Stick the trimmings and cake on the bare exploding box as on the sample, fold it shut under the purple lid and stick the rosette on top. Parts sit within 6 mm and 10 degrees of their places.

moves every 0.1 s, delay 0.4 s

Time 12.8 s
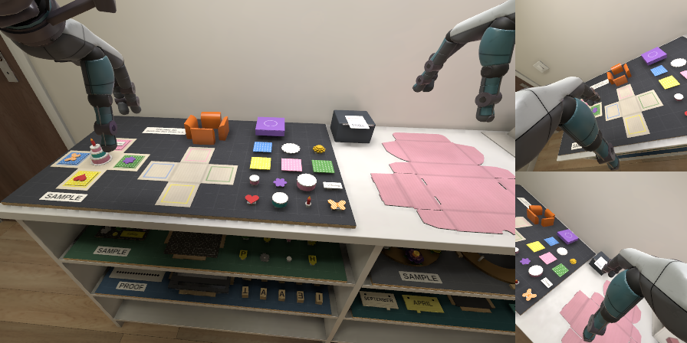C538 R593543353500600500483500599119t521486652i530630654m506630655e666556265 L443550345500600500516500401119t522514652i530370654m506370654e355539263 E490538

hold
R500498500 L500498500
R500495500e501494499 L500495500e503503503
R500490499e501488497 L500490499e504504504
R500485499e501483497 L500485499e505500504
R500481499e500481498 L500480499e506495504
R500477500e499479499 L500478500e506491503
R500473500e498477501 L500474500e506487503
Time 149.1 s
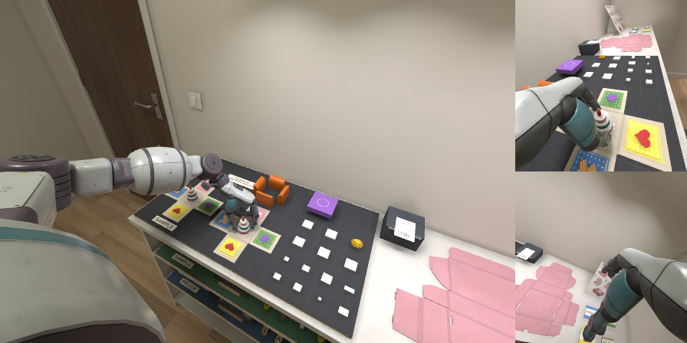C537 R677551262500600500563500577119t521486652i530630654m506630655e651560146 L493674391504593462400500491025t522474653i523412654m509446589e388583342 E539537

L500502500
L500504500m500499497
L500504500
hold
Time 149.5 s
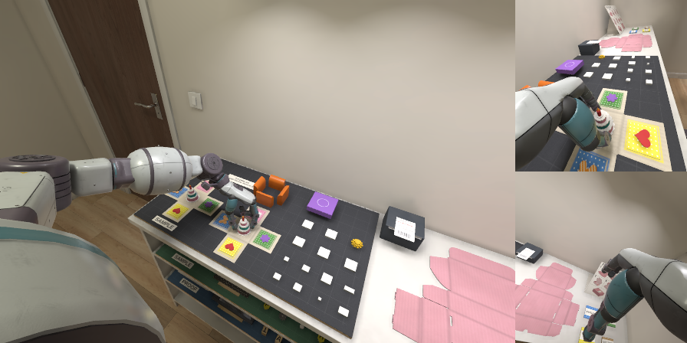C537 R677551262500600500563500577119t521486652i530630654m506630655e651560146 L493674391504593462400500491025t522475653i522413654m509446584e388583342 E539537

Lt500489498m500499498
hold
hold
hold
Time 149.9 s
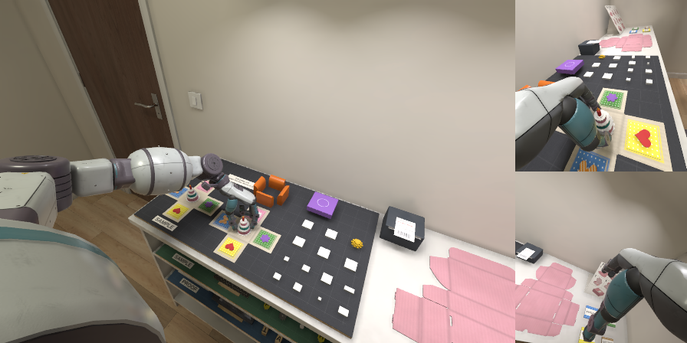C537 R677551262500600500563500577119t521486652i530630654m506630655e651560146 L493675391504593462400500491025t522475653i522413654m509445580e388584342 E539537

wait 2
L500501500
L500499500
L500498500
L500497500
L500496500
L500494500
L500493500
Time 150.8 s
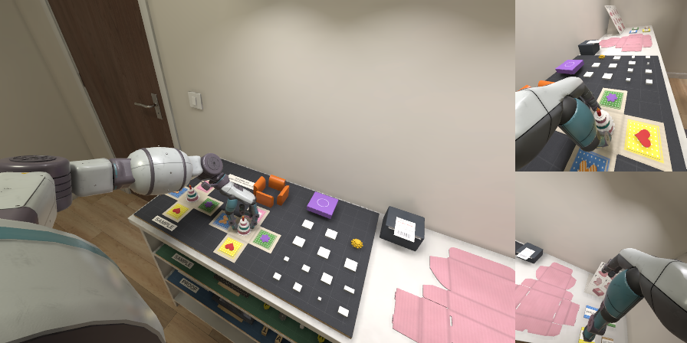C537 R677551262500600500563500577119t521486652i530630654m506630655e651560146 L493675391504593462400500491026t522474653i522413654m509444578e388583342 E539537

L500492500
L500495500
hold
hold
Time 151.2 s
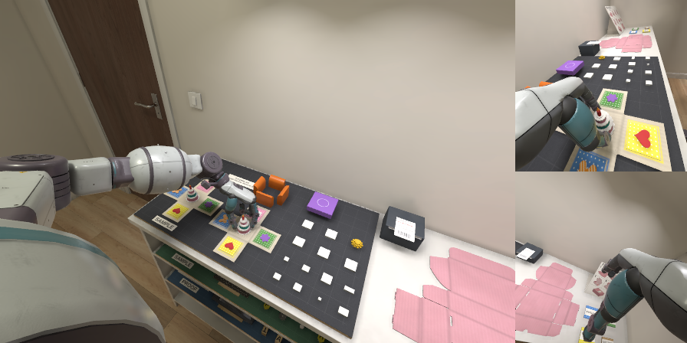C537 R677551262500600500563500577119t521486652i530630654m506630655e651560146 L493672391504593462400500491026t521474653i522413654m509444578e387582342 E539537

L500496500
L500491500
L500485500
L500481500
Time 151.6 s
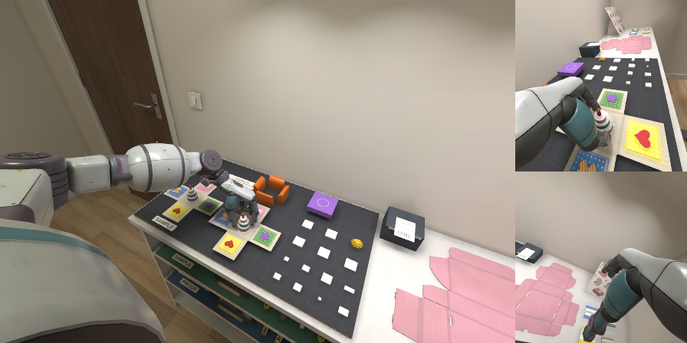C537 R677551262500600500563500577119t521486652i530630654m506630655e651560146 L493671391504593462400500491026t521474653i522413654m509444578e387582342 E539537

L501472502
L504467506e498486503
L510475518
L516489530
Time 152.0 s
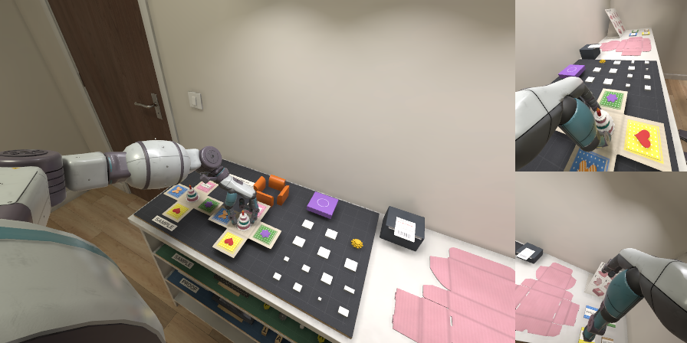C537 R677551262500600500563500577119t521486652i530630654m506630655e651560146 L493665391504593463400500490026t521474653i522413654m509444578e385579342 E539537

L520500535
L522501537
L521501536
L521499536501500500500
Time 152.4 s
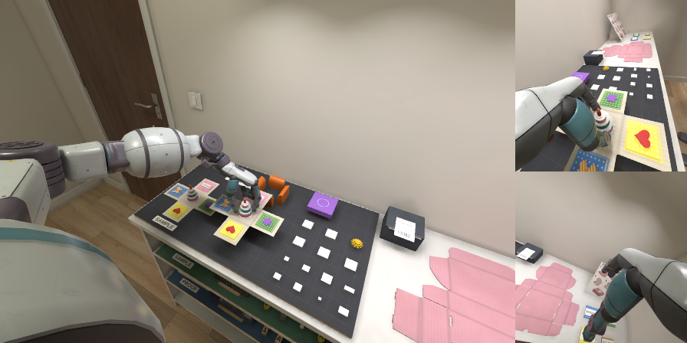C537 R677550262500600500563500577119t521486652i530630654m506630655e652560147 L496655396504593463400500491026t521474653i522413654m509444578e386576344 E539537

L521499536e541510517
L521500536e543507517
L520502536501500500500e546506516
L520504536e549505515
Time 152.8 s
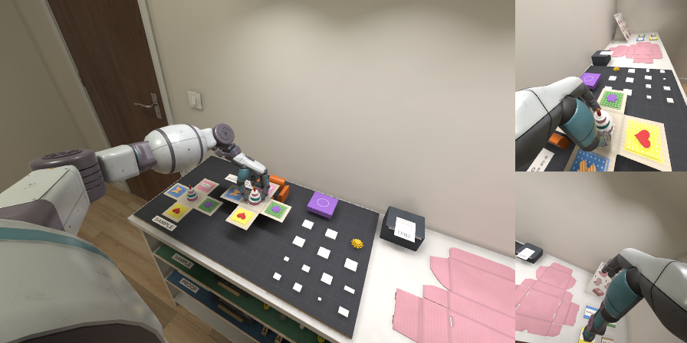C538 R677551261500600500563500577119t521486652i530630654m506630655e651560146 L504655411504592462400500491026t521474653i522413654m509444578e400585349 E539537

L520503533
L517504529
L513503522
L508502515
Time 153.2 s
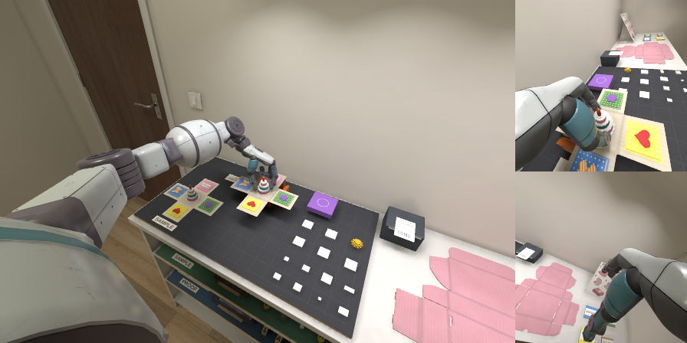C537 R677551262500600500563500577119t521486652i530630654m506630655e651560146 L513656426504592462400501491026t521474653i522413654m509444578e419590356 E539537

hold
L500500502501501500500
hold
hold
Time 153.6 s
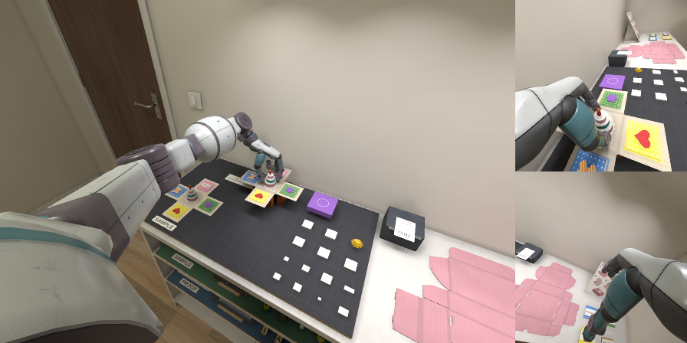C537 R677551261500600500563500577119t521486652i530630654m506630655e651560146 L519657437504592462400501491026t521474653i522413654m509444578e439590361 E539537

hold
L502505501
L503508501501500501500
L502509500
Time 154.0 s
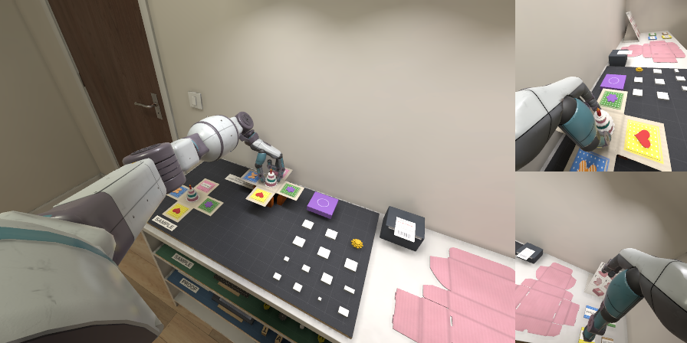C537 R677550261500600500563500577119t521486652i530630654m506630655e652560146 L520657438504593463400501492026t521474653i522413654m509444578e443589362 E539537

L500505500
L500503500
hold
hold
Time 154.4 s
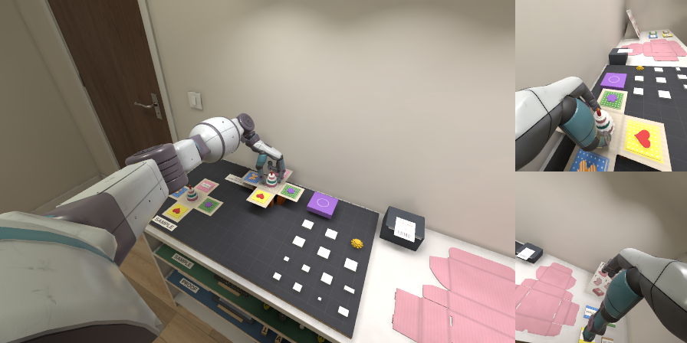C537 R677551261500600500563500577119t521486652i530630654m506630655e651560146 L521659438503593463400500492026t521474653i522413654m509444578e444590362 E539537

hold
L500500500t500495499i501506499
Lt500499500i500500501
L500499500t500501500i500499500
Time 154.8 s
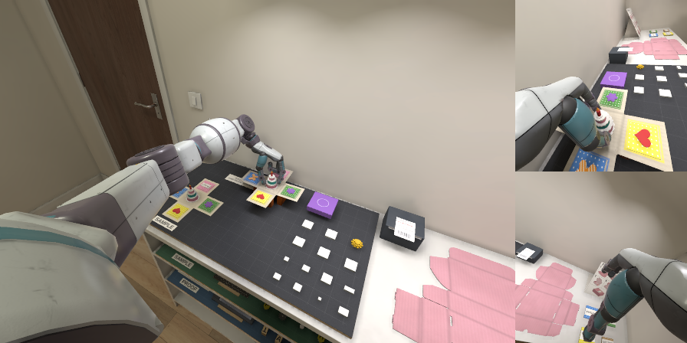C537 R677551262500600500563500577119t521486652i530630654m506630655e651560146 L521660438503593463400500492026t521474653i522413654m509444578e444590362 E539537

hold
Lt500501500i500500499
L500499500t500501500i500499500
L500496500t500504500i499496500
L500492500
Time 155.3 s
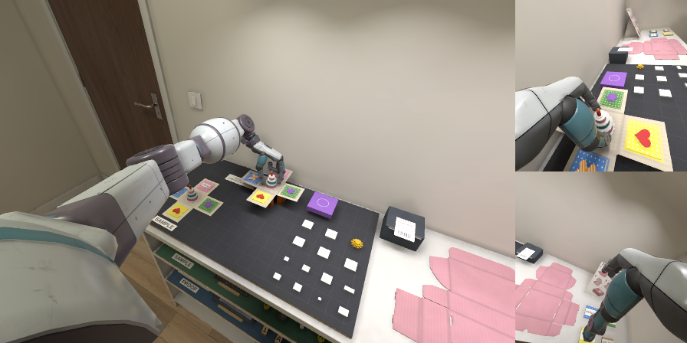C537 R677551261500600500563500577119t521486652i530630654m506630655e651560146 L521660438503593463400500492028t521476653i522411655m509444578e444590362 E539537

L500488500t500502500i499496500m500501503
L500487500i500498500m500502508
L500491500t500499500i500498500m500502509
Lm500501509
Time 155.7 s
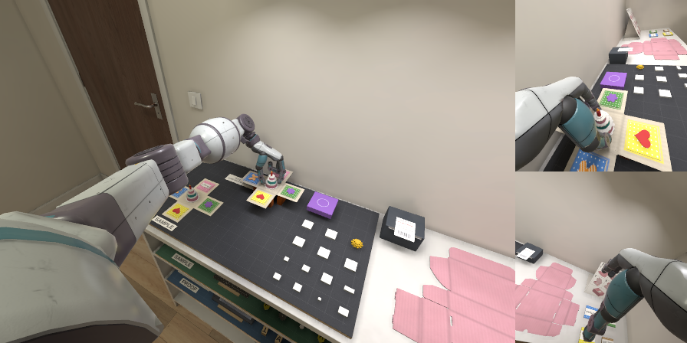C537 R677551261500600500563500577119t521486652i530630654m506630655e651560146 L521659438503593463400500492031t521478653i522409655m509444578e444590362 E539537

Lm500499506
Lm499499504
L500498500t500499501i500502500m499499503
L500491499505500500500t500495500i500505500m500500502
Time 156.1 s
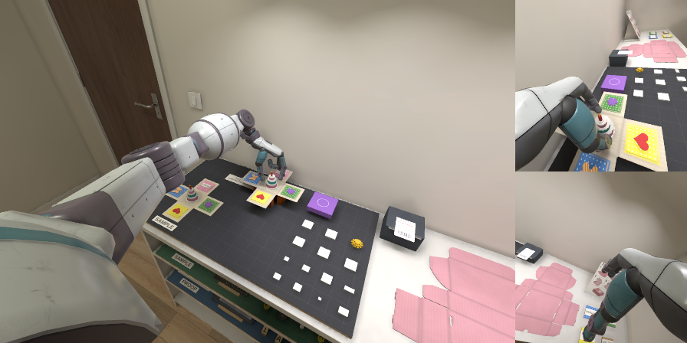C537 R677551261500600500563500577119t521486652i530630654m506630655e651560146 L521654438503593464400500492033t521480653i521406655m509446585e442589362 E539537

L500484498510500501500t500492500i501508500
L499480496514500501500t500490500i501510500e459489495
L499481495515500501500t500490500i501511500
L499484496515500501500t500490500i501511500
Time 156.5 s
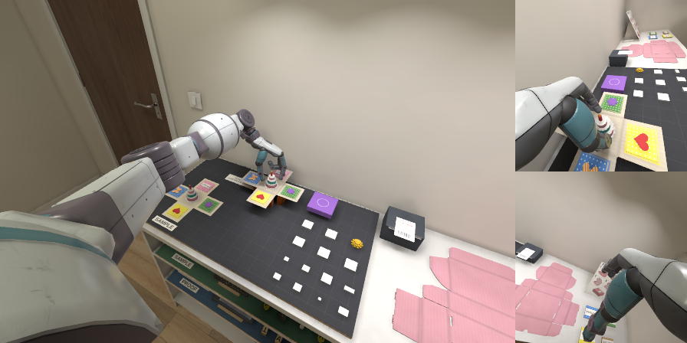C537 R677551261500600500563500577119t521486652i530630654m506630655e651560146 L521654438503593464400500492033t521478653i522406655m508446592e439589362 E539537

L500489497513500501500t500490500i501507500
L500493498511500501500t500498500i500504500
L500495498508500500500t500497500i500503500
L500497498505500500500t500500499i500501500
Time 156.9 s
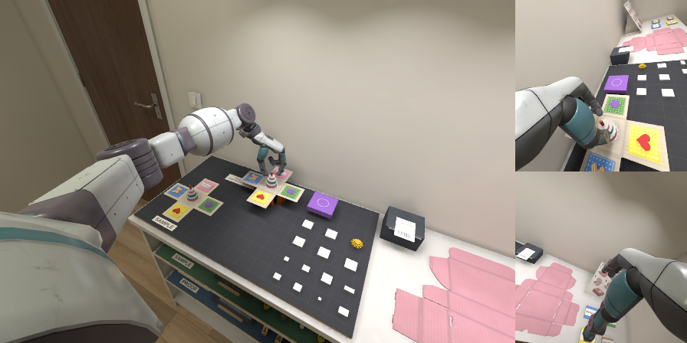C537 R677551262500600500563500577119t521486652i530630654m506630655e652560146 L521646438501599484400500492015t521467653i523418655m509446593e424584360 E539537

L500498499503500500500t500498500i500502500m500500498
L500500500502500500500m499500500
Li500502499m500500499
Lt500499500i500502500m500500498
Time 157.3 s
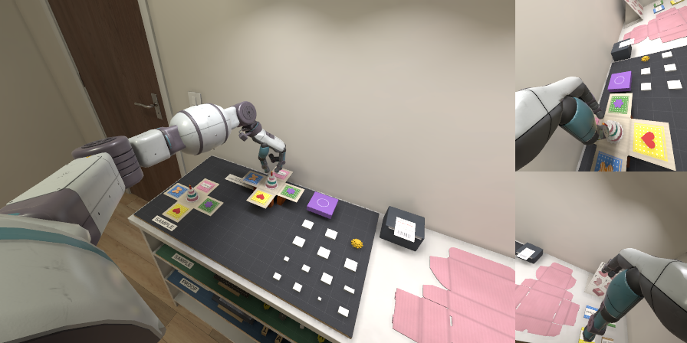C537 R677551262500600500563500577119t521486652i530630654m506630655e651560146 L521644437500600497400500492006t521461653i524424655m509446593e418583358 E539537

Li500499500m500500501
Lt500498500i500501500m500500499
L500502500t500499500i500499500m500500502
L500504500500500499500
